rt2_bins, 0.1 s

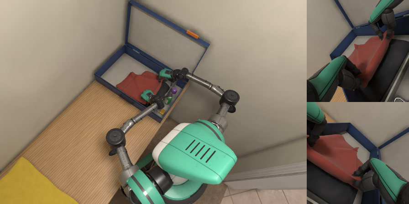R 550 -375 95, 10 4 -99, 92 37 11, 0, tips 15 33 125, 26 48 125, 5 48 126, -10 43 56, -22 42 51. L 489 -200 93, 10 -2 -99, -98 14 -10, 1, tips 14 -34 125, 20 -51 126, 2 -49 124, -10 -43 56, -22 -42 51. Base. Camera 104 269 1265, 26 -37 -89, -63 -77 14

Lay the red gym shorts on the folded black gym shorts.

0 125 127 124 127 130 128 255 128 128 128 128 128 128 128 128 128 128 128 128 128 128 128 125 127 125 128 131 128 255 128 128 128 128 128 128 128 128 128 128 128 128 128 128 128 128 128 128
